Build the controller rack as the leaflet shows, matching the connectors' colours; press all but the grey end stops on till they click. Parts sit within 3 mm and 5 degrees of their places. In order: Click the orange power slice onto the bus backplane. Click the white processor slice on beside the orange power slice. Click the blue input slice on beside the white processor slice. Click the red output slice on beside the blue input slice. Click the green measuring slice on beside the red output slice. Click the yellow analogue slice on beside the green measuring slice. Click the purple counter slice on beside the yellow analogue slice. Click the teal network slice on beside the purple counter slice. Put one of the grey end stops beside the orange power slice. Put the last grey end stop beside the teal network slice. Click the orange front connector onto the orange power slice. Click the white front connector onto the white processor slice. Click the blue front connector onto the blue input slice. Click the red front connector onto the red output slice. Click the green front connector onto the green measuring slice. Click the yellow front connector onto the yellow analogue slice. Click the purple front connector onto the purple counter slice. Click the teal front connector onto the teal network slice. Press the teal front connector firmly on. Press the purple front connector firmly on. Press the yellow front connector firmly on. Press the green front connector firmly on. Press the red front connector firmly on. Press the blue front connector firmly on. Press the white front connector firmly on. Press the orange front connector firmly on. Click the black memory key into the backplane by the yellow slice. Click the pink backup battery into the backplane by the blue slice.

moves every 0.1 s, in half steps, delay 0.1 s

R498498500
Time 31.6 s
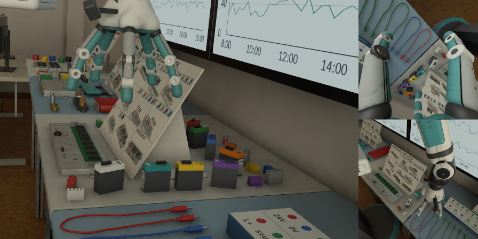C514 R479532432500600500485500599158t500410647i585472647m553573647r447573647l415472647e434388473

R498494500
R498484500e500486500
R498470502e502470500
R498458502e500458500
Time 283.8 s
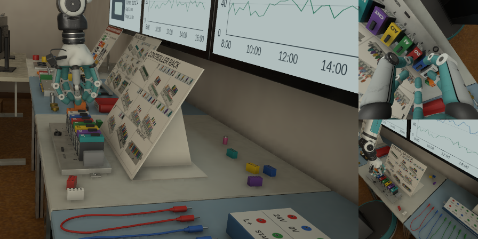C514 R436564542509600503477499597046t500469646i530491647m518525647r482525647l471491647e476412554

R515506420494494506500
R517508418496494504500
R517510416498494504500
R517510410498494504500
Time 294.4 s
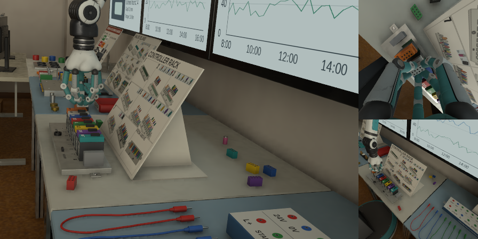C514 R436569559501600503535502406010t500483646i521493646m507509645r494509645l479493646e464411577

R500500496
hold
hold
R498502498498500500500
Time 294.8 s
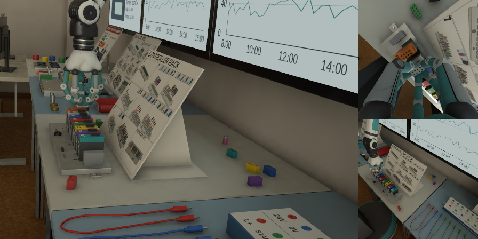C514 R436569558501600503535502406010t500483646i521493646m507509645r494509645l479493646e465411576

R498506498t500522485r508480486l529505481
R498508498
R498508498
R498508498
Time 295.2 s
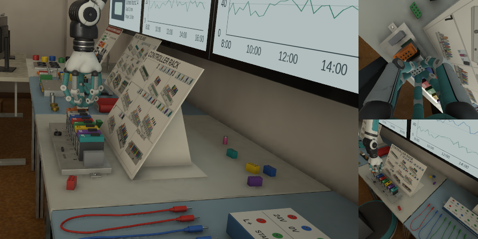C514 R436570558501600502535501406010t500483646i521493646m507509645r493509645l479493646e464412577

R500508498
R500506498m494481488l528505482
R500506498
R500506498
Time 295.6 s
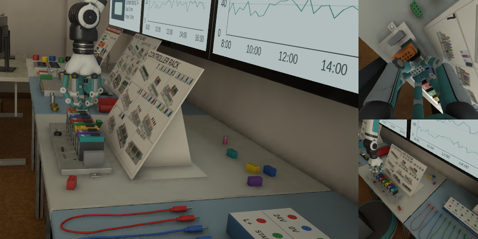C514 R436572558501600502535501406010t500483645i521493645m507509645r493509645l479493645e465414577

hold
hold
Rm495481488r507481487
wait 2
R500508498
R498512498
R498514498
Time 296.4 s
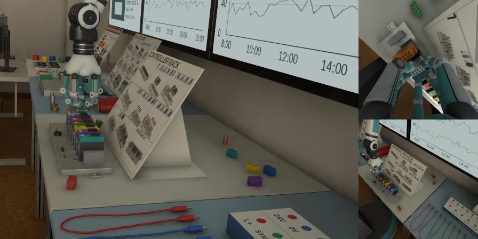C514 R436572558501600502535501406010t500483645i521493645m507509645r493509645l479493645e465414577

R498514498
R498510498t500519488i473509483m484479480r516478480l526509483
hold
R498504498
R498500498
R498498498
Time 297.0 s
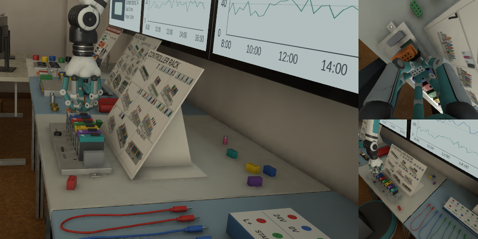C514 R436573558501600502535501406010t500484645i521494645m506509645r494509645l479494645e465415577

hold
Rm486479481r515478480l527507483
hold
Rt500515492i479506488m489483487r511483486l521506488
Rt500505498i492502497m496494496r504494496l507502497
Rt500499500i500500501m499500500r500501500l500501500
R500498496i501500500m500501500l499500500
R500496496t500501499i499501499m499499499r501499499l501501499
R500496496i499501499m499499499l502501499
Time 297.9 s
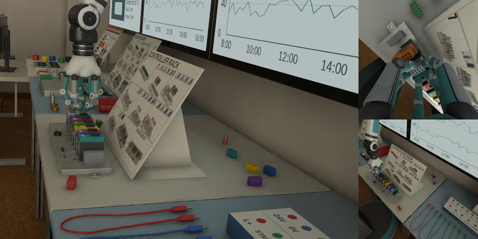C514 R436573558501600502535501406014t500481646i523493647m507511646r493511646l477493646e465415577

R500494494t500500499i500500499m500500499r500500499l500500499
R500490494t500496499i504499499m503504499r497504499l496499499
R500488494t500493499i506498499m506508500r494508500l494498499
R500486496t500493499i506498500m507509501r493509501l494498500
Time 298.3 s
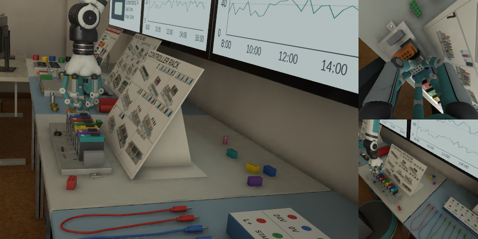C514 R436572558501600502535501406016t500479646i524493646m508511645r493511645l476493646e465414576

R500486498t500496501i503499501l497499501
R498490500t500499501i500500501m503504501r496504501l500500501
Rt500501501i498500501m502502501l502500501
Rl503500501
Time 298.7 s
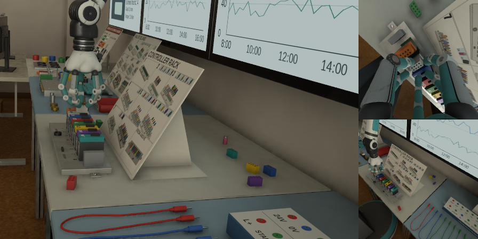C514 R436569558501600502535501406034t500473646i529491646m514520646r486520646l471491646e465411576

Ri497501500l503501500
hold
hold
R506486486500494500500t500497500i502499500m502503500r498503500l498499500
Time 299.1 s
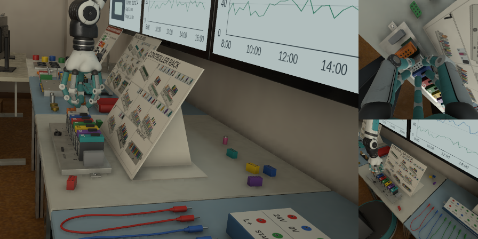C514 R436569558501600502535501406035t500474646i526492646m515521647r485521646l474492646e465411576

R516474472500486500500i502499500
R531472452498476500500
R539474434498466500500
R549478423498456500500
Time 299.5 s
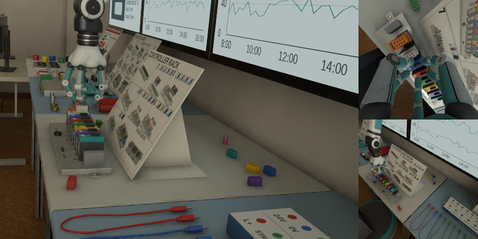C514 R441564550501600501548501412041t500471646i527491646m517523647r483523646l473491646e469406566

R555482415498452500500
R559486409498450500500
R561488405498448500500
R563488401498448500500
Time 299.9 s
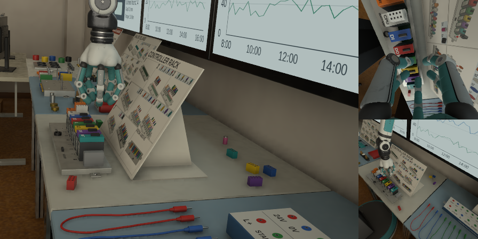C514 R454561531500600501576500435042t500471646i527491646m517523647r483523646l472491647e476400536

R567490399498452500500
R571490397498466500500
R569490397498482500500
R571490397498500500500
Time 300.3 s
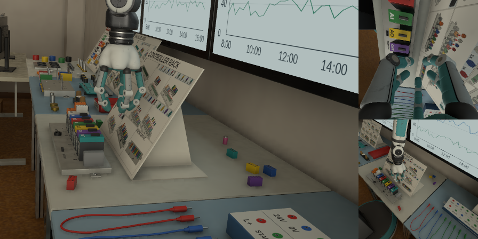C514 R469559509500600501592500461042t500471646i527491646m517523647r483523646l472491647e473395510

R571492399498512500500
R571492403500512500500
R571494407500504500500
R575496409500484500500
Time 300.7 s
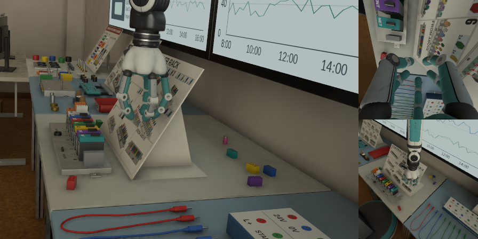C514 R485557487500600501590501456042t500471646i527491646m517523647r483523646l472491647e468394496

R581500417500466500500
R591508433500456500500
R599516453498450500500
R608526479498450498500
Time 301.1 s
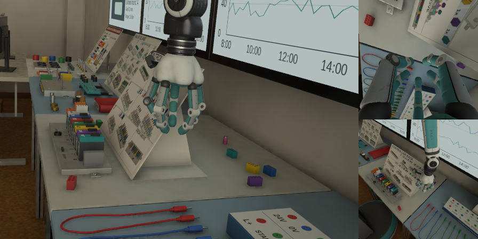C514 R505559470499600501598501481042t500471646i527491646m517523647r483523646l472491647e468401489

R614532501498452496500
R614534519498454496500
R610536535498458494500
R601536557496464490500
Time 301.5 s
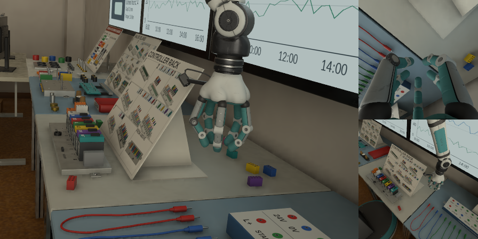C514 R530566471500600500599500517042t500471646i527491646m517523647r483523646l472491647e474419493

R589534577496472486500
R579532591498478482500
R573530595502482480500
R567528595508484476500
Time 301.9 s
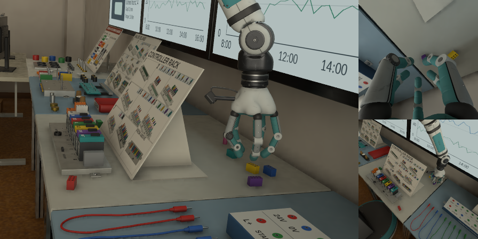C514 R550574488509600500592491537042t500471646i527491646m517523647r483524646l472491647e478434504

R561528591512486474500
R553526577512488476500
R543522561510490480500
R529516540506494486500
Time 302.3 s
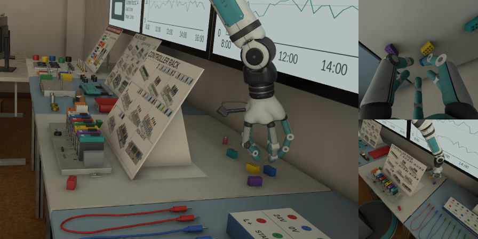C514 R563581507525597509585474546042t500471646i527491646m517523647r483524646l472491647e479445512

R518510524504498492500
R508504510502500496500
hold
hold
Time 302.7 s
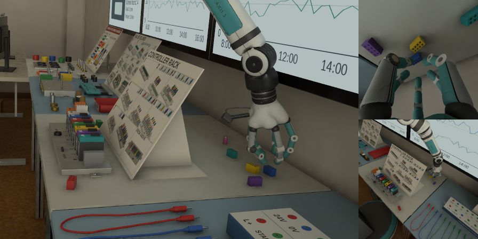C514 R567583512529595512583469547042t500471646i527491646m517523647r483524646l472491647e478451515

hold
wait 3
R496496502
hold
hold
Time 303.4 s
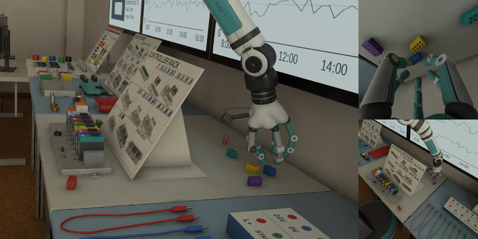C514 R567583512529595512583469547042t500471646i527491646m517523647r483524646l472491647e478450515

hold
R498512500502498502500
R496526500506496504500
R496530500
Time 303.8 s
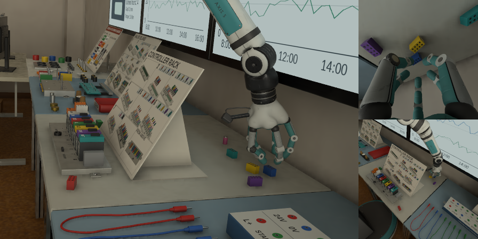C514 R567584512528595513583469547042t500471646i527491646m517523647r483524646l472491647e477453515

R498522500
R498516500
R498508500
R498502500
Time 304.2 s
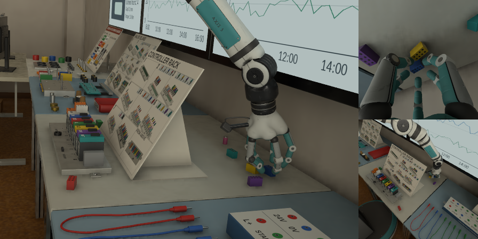C514 R567590512527595515583469547042t500471646i527491646m517523647r483524646l472491647e473463515

hold
hold
Rt500501500i499500500m499499500r501499500l501501500
Rt500505500i496501500m497496500r503496500l505502500
hold
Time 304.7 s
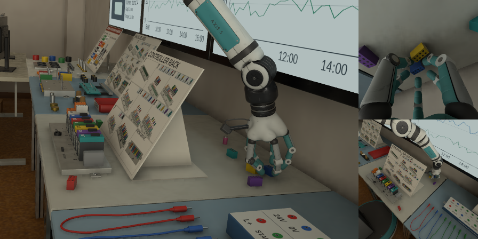C514 R567590512527595515583469547041t500472646i527491646m517523647r483523646l473491647e473465515

Rt500505500i496502500m497496500r503496500l505501500
Rt500505500i495502500m497496500r503496500l505501500
Rt500505500m497496500r503496500l505501500
Rt500505500i500499500m497496500r503496500l501500500
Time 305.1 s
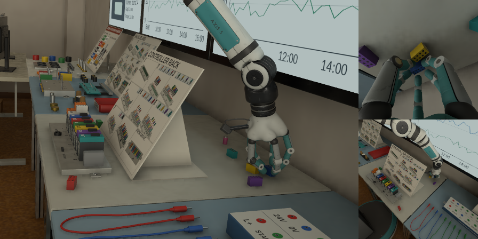C514 R567590512527595515583469547029t500478646i523493647m513518647r486518647l477493647e473465515

Rt500505500i500499499m497496500r503496500l500500499
Rt500505500m497496500r503496500
Rt500505500m497496500r503496500
Rt500501500m497495500r503496500
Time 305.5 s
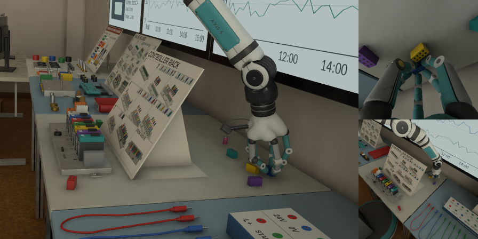C514 R567590512527595515583469547018t500484647i524492647m510514647r490514647l477493647e473465515

Rt500504498i495502498m496495497r503495497l506502498
Rt500512493i483505492m490486490r510486490l517505492
Rt500520487i474509484m484479481r515479481l526508484
Rt500521486i472509482m484477479r516478480l528509482
R496498500m486478482r513479483l527507482
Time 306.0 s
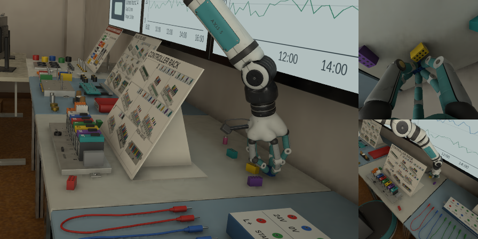C514 R567590512527595515583469547009t500486646i522494646m506510645r494510644l479495646e473465515

R496502500i473505483m489480484r511480484l527505482
Rt500518489l528505482
hold
R496504500
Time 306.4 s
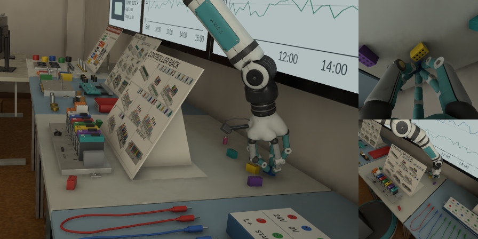C514 R567590512527595515583469547008t500487645i521496645m505511645r494510644l480495645e473465515

Ri472504483m490479484l528504482
hold
hold
R494498500i472503482m491479485r510480485
R494490500
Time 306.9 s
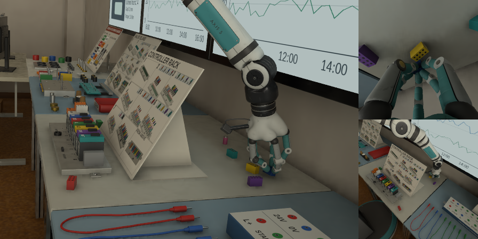C514 R567590512527595515583469547008t500487645i521495645m505511645r494510644l480495645e472466515

R496478500
R498468500
R498474500i471503481m492480485r509481485l529504481
hold
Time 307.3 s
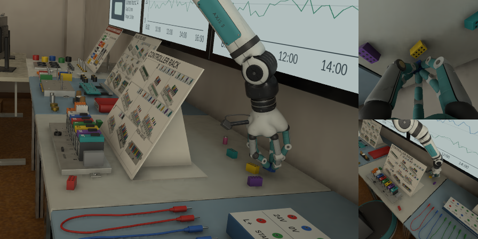C514 R567586512527595515583469547008t500487645i521495645m506510645r494510644l480495645e476457514

hold
Rt500518488m493480486r508481486
R496496500
R492488498500498500500
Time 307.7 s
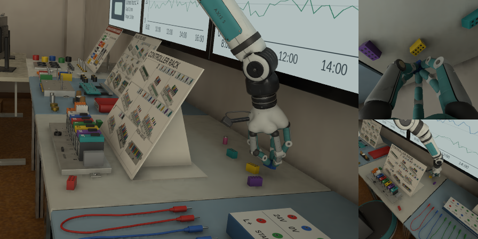C514 R567585512527595515583469547008t500487645i521495645m506510645r494510644l480495645e476456514

R488480494500494500500
R472474484500480502500m494480486r507481487l530503480
R454474473502466502500
R442480463506456500500
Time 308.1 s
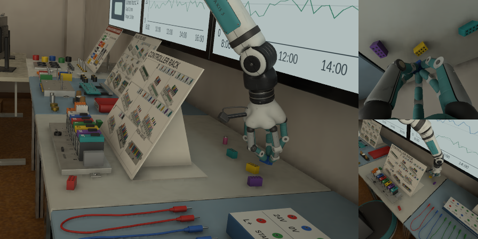C514 R563581509525595518577470556008t500487645i521495645m506510645r494510644l480495645e478449512

R435490457508450500500
R429500451512444496500m495481487r506481488
R427506451514440492500
R431516457514444492500
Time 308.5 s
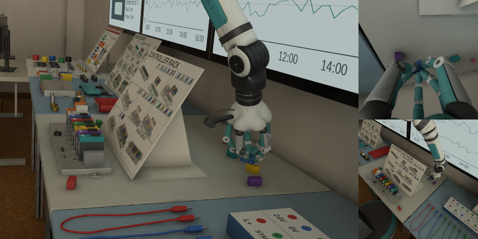C514 R548580500517593533550463579008t500487645i521495645m506510645r494510645l480495645e476443501

R444522463512454492500
R462526476508470494500i470502481m496481488r505482488l530503480
R478524488504484496500
R490514498
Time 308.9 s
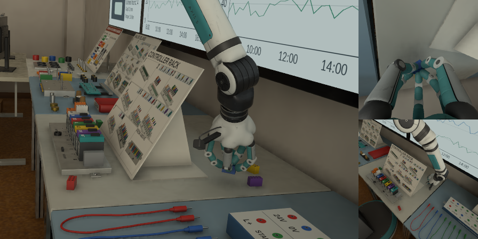C514 R538585493510589544523455586008t500487645i521494645m506510645r494510645l480495645e471451493

Rr504482489l530502480
hold
Rm497481489r503482489
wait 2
R496502498504502496500
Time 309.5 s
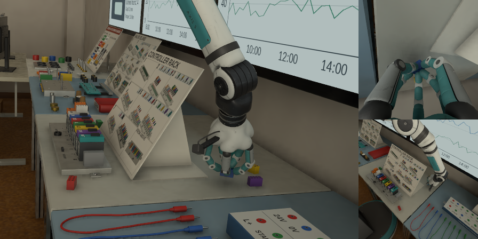C514 R537587493510589544521454586008t500487645i521494646m506510645r494510645l480495645e470453492

R496506496506506494500i470502480m498482489r502483490l530502480
R496510498
R498508500502502498500
R498508502502500500500m499482490r501483490l530501480
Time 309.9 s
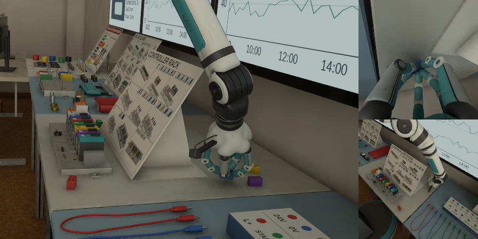C514 R537588492513587547523452584008t500487645i521494645m506510645r494510645l480495645e469455491

R498506502
R498502502
hold
Ri469501480m500482491r500483491
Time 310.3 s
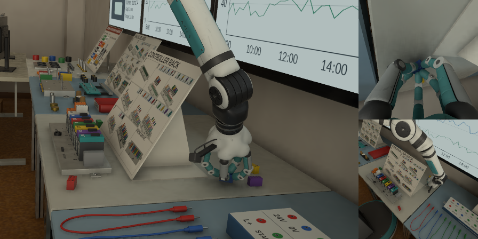C514 R537590493513587547523451584008t500486645i521494645m506510645r494510645l480494645e468458491

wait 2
Rt500510494i484502491m499493496r501493496l516502491
Rt500501500i500501500m500501500r501500500l501500500
Rt500499500i501500500r500501500l499500500
Rm501501500r500501500
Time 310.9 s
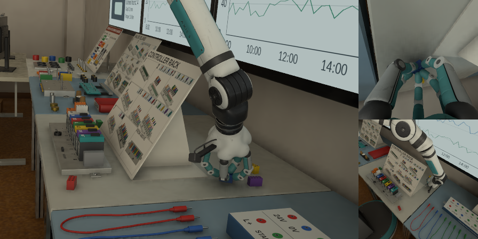C514 R537590493513587547523451584010t500486646i523495646m506511645r494510645l478495646e468458491

Rt500499499i500499499r499501499l500499499
Rm500501499l500499499
Rt500495500i504497500m503504500r497504500l496498500
Rt500488500i509495500m508510500r493510501l491496500
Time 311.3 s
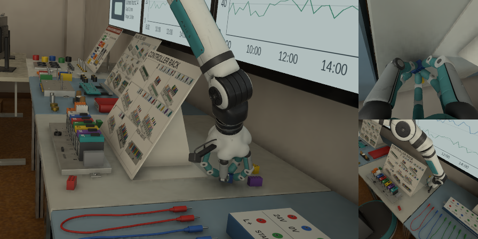C514 R537590493513587547523451584013t500484645i524494646m507511645r492511644l477494646e468458491

Rt500488501m508510502r492510502
Rt500492501i505498501r494508502l495497501
Ri501500501m504504501l499499501
Rt500499501i498501501r498502501l502500501
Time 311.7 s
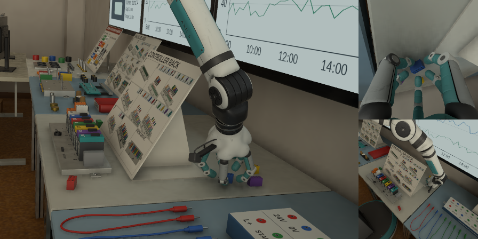C514 R537590493513587547523451584036t500473646i532490646m515521646r485521646l469490646e468458491

R498496500i497501500m501501500l503501500
R498490500i497501500l503501500
R498488500t500499501i497501500l503501500
Ri497501500
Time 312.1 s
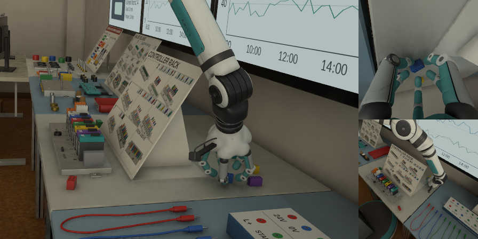C514 R537589492513587547523451584039t500472647i529491647m516522646r484522647l472491647e468457491

hold
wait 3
R498498502
R498498504
hold
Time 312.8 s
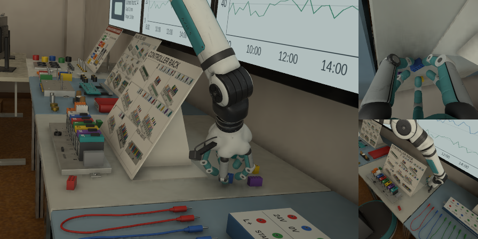C514 R537589492513587547523451584039t500472647i527492647m516522646r484522647l474491647e469456491

hold
hold
R496488500
R496480500t500499499i501499500m501501500r499502500l499500500
R498480502496500500500t500497499i503499500m502503500r498503500l497499500
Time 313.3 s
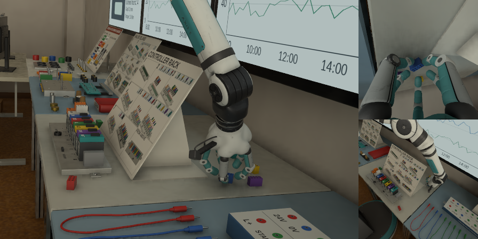C514 R537588493513587547523451584039t500472647i527492647m516522646r484522647l474491647e469455491

R498486504490500502500
R498488506474500508500t500498500
R498490506462498512500
R500488508456498513500
